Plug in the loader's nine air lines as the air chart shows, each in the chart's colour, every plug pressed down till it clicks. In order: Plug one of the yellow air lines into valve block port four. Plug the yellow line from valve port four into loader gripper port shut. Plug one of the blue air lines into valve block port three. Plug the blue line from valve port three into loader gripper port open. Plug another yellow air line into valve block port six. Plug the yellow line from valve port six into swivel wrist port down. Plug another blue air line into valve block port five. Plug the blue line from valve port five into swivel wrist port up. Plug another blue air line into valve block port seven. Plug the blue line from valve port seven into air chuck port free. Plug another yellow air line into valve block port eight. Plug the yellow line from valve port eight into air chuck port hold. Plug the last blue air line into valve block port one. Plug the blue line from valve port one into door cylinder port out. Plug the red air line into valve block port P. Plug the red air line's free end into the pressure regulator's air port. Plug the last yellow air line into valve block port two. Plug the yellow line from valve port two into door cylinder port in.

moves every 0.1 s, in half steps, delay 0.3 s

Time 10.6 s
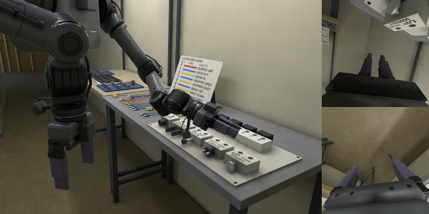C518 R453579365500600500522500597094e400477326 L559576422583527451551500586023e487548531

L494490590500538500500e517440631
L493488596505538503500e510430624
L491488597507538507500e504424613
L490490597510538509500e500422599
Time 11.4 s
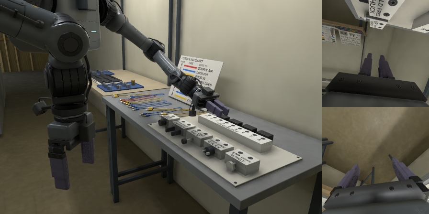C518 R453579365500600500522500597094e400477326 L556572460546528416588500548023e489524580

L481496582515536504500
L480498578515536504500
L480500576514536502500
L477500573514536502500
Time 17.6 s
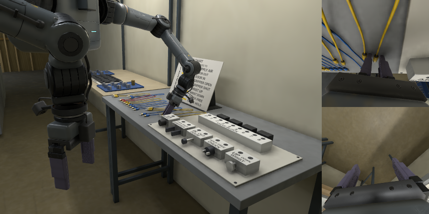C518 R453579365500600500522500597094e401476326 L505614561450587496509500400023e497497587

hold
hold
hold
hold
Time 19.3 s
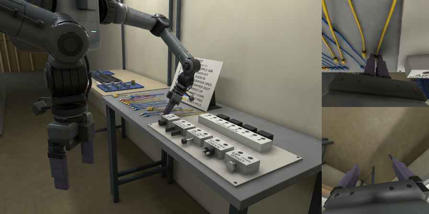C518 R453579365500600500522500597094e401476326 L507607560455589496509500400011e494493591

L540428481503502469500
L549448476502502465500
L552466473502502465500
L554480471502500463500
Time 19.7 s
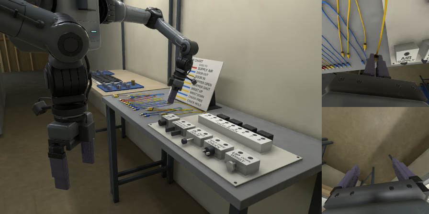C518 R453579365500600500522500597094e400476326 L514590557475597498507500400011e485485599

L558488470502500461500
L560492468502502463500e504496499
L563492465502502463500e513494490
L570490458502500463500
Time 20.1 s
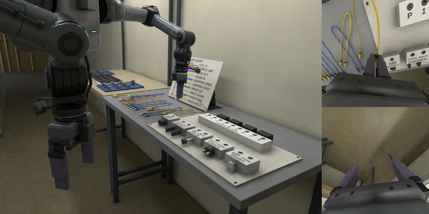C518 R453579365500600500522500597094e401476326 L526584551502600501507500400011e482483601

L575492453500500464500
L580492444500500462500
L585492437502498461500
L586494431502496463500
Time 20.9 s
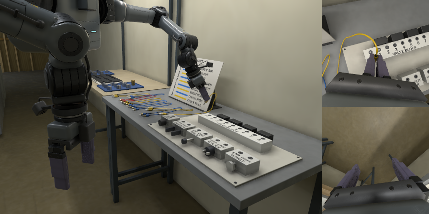C518 R453579365500600500522500597094e401476326 L560581528554584505509500400011e498486587

L553510428504494465500
L544522436505494467500
L538536445505494469500
L524546460504496477500
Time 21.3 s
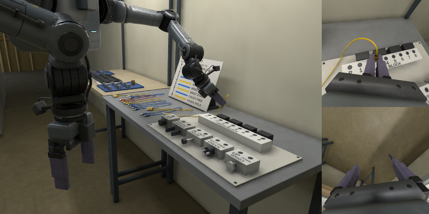C518 R453579365500600500522500597094e401476326 L574582512575566511514500401011e509492570

L514544475502498486500
L506528489501498492500
L502510498
L500502500
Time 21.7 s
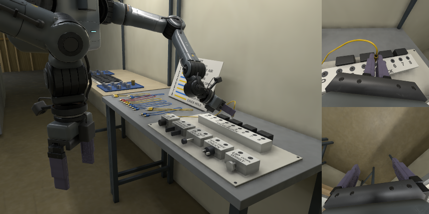C518 R453579365500600500522500597094e401476326 L580591503584551516518500402011e514500554

hold
hold
hold
hold
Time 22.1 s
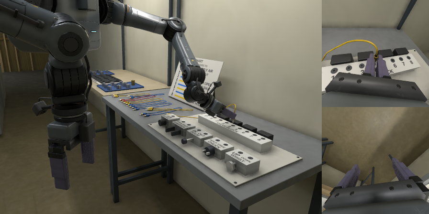C518 R453579365500600500522500597094e401476326 L580592502585550516519500402011e514501553

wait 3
L502508502
L504516501
L502518500
L500516500
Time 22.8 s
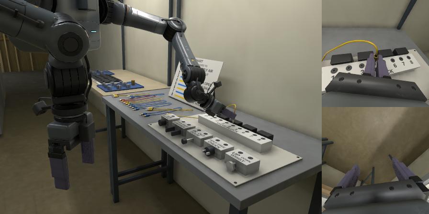C518 R453579365500600500522500597094e401476326 L581593503585550516519500402011e514501552

L498516500
L498516500
L498518500500502502500
L496524501501502504500
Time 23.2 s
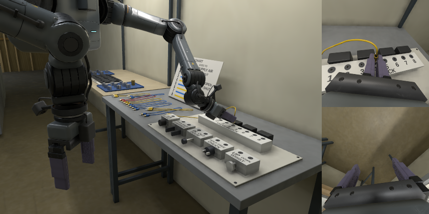C518 R453579365500600500522500597094e401476326 L581597503585550516518500402011e515503550

L494526501
L492530501499500506500
L492524499
hold
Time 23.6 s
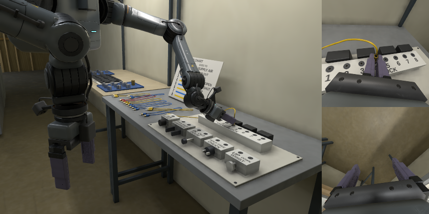C518 R453579365500600500522500597094e401476326 L581599503585550516518500402011e515504549

hold
hold
hold
L496514501501502504500
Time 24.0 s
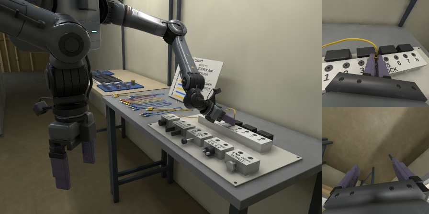C518 R453579365500600500522500597094e401476326 L581599503586549516519500402011e514504549

L498504500500502502511
L500502500500500502500
hold
hold
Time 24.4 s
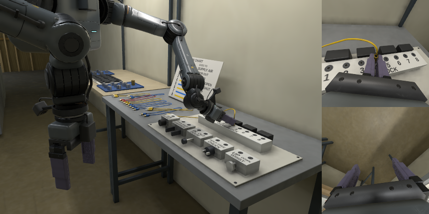C518 R453579365500600500522500597094e401476326 L581599503586549516518500402011e515504549

hold
hold
hold
hold
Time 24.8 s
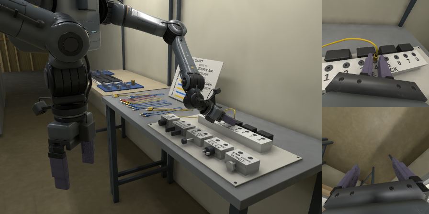C518 R453579365500600500522500597094e401476326 L581599503585549516518500402022e515504549

L477486496
L453468496500502502500
L444454507499506508500
L449442523496510515500e488450573
L455434538496514523500
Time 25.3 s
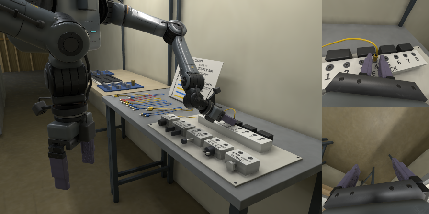C518 R453579365500600500522500597094e401476326 L577597502585550516518500402022e514503552

L457436548497516531500
L460454555499518533500
L465474558500518535500
L467492560500518535500
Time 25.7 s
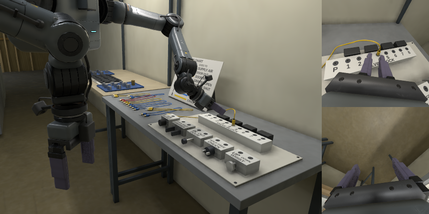C518 R453579365500600500522500597094e401476326 L566584507579561507509500400022e509491571

L469500560502518534500
L467506560504518534500
L467508558504516534500
L465510556504516536500
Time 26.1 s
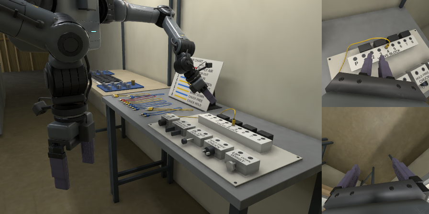C518 R453579365500600500522500597094e401476326 L558580520561579498496500400022e498483588

L462510553506516536500
L460512551507514533500
L458514551507514533500
L455514550510514535500
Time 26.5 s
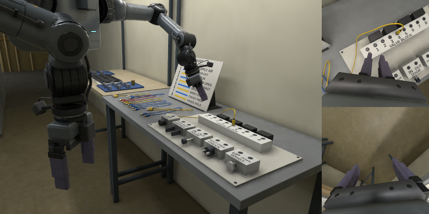C518 R453579365500600500522500597094e401476326 L550581533538592493483500402022e491481595

L455516548512514535500
L453518544512514535500
L451520545512514535500
L449522545514512534500
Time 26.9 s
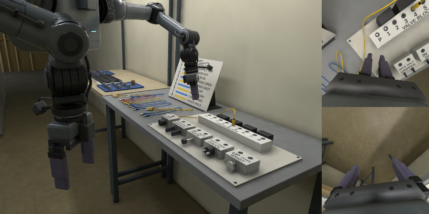C518 R453579365500600500522500597094e401476326 L541584544513599497472500404022e490480595

L448524543513512532500
L448526541515512532500
L446532541515512532500
L449542535515512530500
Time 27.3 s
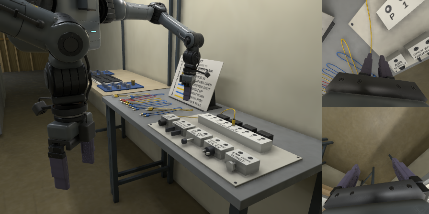C518 R453579365500600500522500597094e401476326 L530589553487599505462500407022e494481591

L451550532515510528500
L459548525512508522500
L467542522511506516500
L482524513506504509500
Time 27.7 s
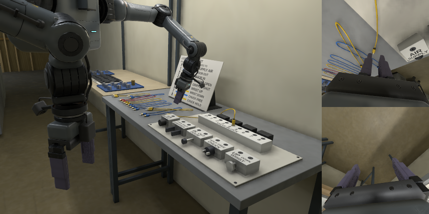C518 R453579365500600500522500597094e401476326 L518597562465592518454500411022e501486584

L494508503
hold
hold
L500500500
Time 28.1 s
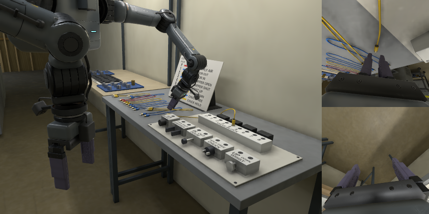C518 R453579365500600500522500597094e401476326 L512604565456587525450500413022e504490579

hold
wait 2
L500524500500496500500
L500546502
L496548503502496500500
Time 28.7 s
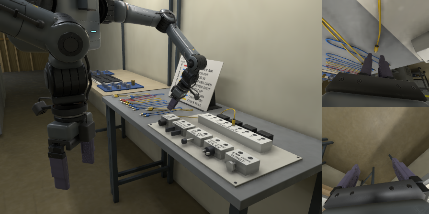C518 R453579365500600500522500597094e401476326 L512604565457587525450500413022e504490580

L498536500500498500500
L500520500500500500500
hold
hold
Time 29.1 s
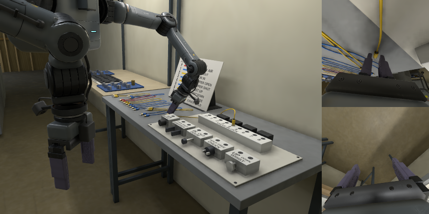C518 R453579365500600500522500597094e401476326 L512612566456586524453500412022e505496576

L502502500500500500478
hold
hold
hold
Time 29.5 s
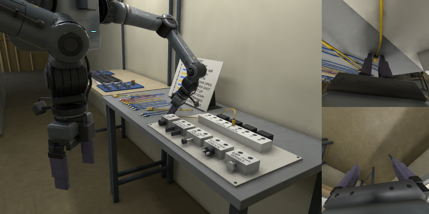C518 R453579365500600500522500597094e401476326 L512614566455586524453500412022e505496575

hold
hold
hold
hold
hold
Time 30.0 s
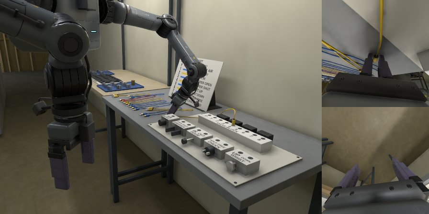C518 R453579365500600500522500597094e401476326 L512614566456586524453500412012e505496575

hold
L501476496496498490500
L504446489491496483500
L508424485488494478500
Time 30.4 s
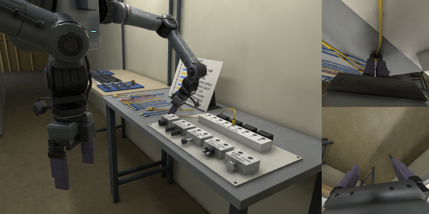C518 R453579365500600500522500597094e401476326 L512614565455586524453500412011e505496575

L509418478488494476500
L508422474488494474500
L508432472486492474500e439466559
L507446470485492472500
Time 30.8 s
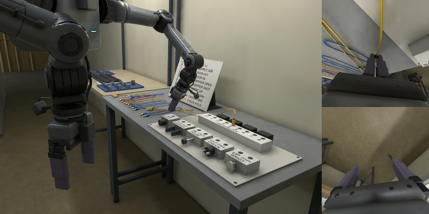C518 R453579365500600500522500597094e401476326 L513601563467593517456501410011e495486590

L511460468487490470500
L511474466487490470500
L510486464487490470500
L512490464489490467500
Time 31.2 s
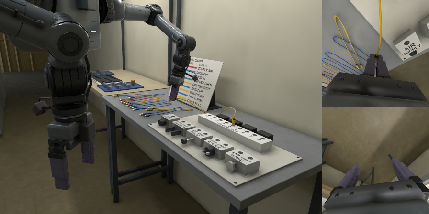C518 R453579365500600500522500597094e401476326 L515587556488599506461500408011e482481601

L514492461489488467500
L513492457489488467500
L513492455491488467500
L515492453491486467500
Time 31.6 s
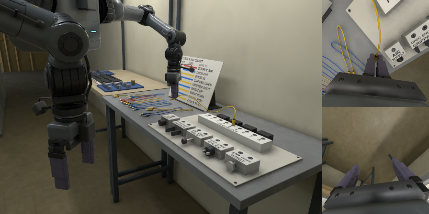C518 R453579365500600500522500597094e401476326 L518584548512599497469501405011e473483606

L514492451491486469500
L516494449493486469500
L516496447495484468500
L515498443495482468500
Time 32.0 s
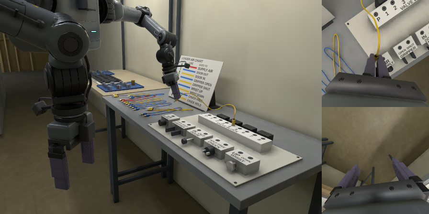C518 R453579365500600500522500597094e401476326 L521582538536593493479500402011e472484607

L517498441497482468500
L517500441499482468500
L517502441499482470500
L517504441501482469500
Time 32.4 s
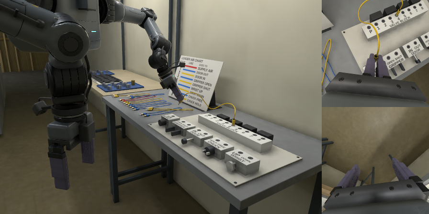C518 R453579365500600500522500597094e401476326 L525581527558582496492500400011e484489600

L517508441501482469500
L513522445501482471500
L512534451502484475500
L508542462503488481500
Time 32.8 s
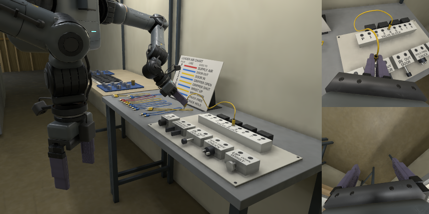C518 R453579365500600500522500597094e401476326 L529582514575566505506501400011e498501584

L506540475502492486500
L504524487501496492500
hold
hold
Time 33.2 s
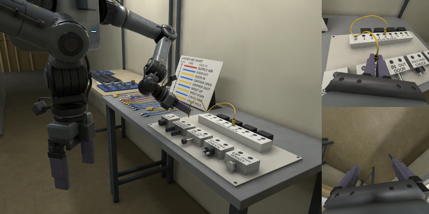C518 R453579365500600500522500597094e401476326 L531590504584552515517500401011e506512566

hold
hold
hold
hold
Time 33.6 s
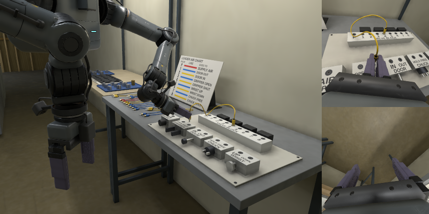C518 R453579365500600500522500597094e401476326 L531592503585550516518500402011e506512564

hold
L500508500
L500514502
L500516500
L500514500
L500516500
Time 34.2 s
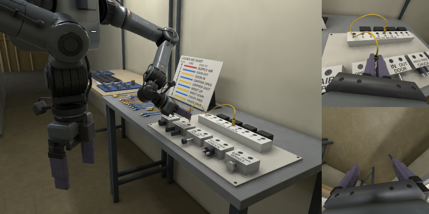C518 R453579365500600500522500597094e401476326 L531594503585551516518500402011e507513563

L498516500500500502500
L498516500
L496520501
L496520501
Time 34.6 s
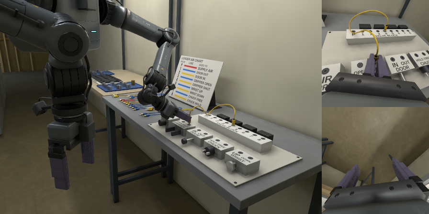C518 R453579365500600500522500597094e401476326 L531597503585551516518500402011e507514561

L496522501499502506500
L496520501
hold
hold
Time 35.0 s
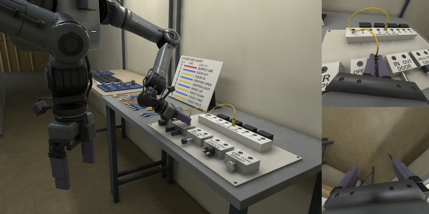C518 R453579365500600500522500597094e401476326 L531599503585550516518500402011e507514559

L498508500500500502500
L500504500500500500511
L500502500
hold
hold
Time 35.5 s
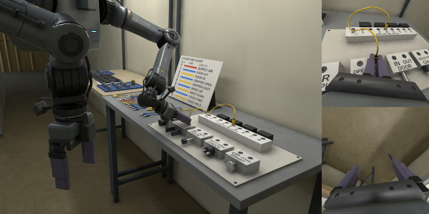C518 R453579365500600500522500597094e401476326 L531599503585550516518500402011e508514559

hold
hold
hold
hold
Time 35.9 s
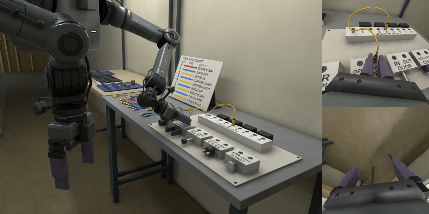C518 R453579365500600500522500597094e401476326 L531599503585550516518500402022e508514559

L477486498
L453468498500500502500
L447450513499498504500
L459438533499498508500
L475432557498498512500
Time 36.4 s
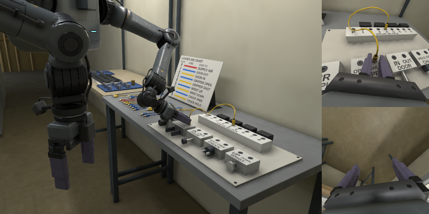C518 R453579365500600500522500597094e401476326 L528597503585550516518500402022e506515562

L492436576497496517500
L517460588497496517500
L536486595497498519500
L546498596497500519500
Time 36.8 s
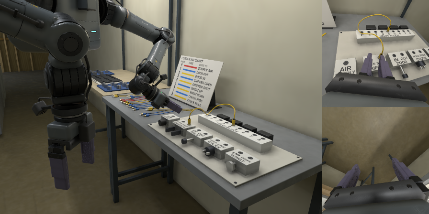C518 R453579365500600500522500597094e401476326 L520583512580557516520500402022e497508582

L546504598495500519500
L541508601494500523500
L531510602495502529500
L517514603493502534500
